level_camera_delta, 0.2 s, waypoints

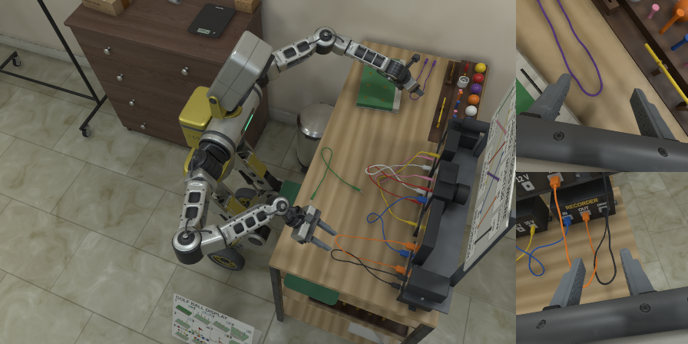R 130 1287 550, 75 57 -32, -39 0 -92, 45. L 552 1386 1266, 60 76 25, 39 0 -92, 75. Base. Camera 2292, -6 84 53, 100 7 0

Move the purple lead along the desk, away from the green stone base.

R501501500500500500500 L525556503501500501437 B500500500
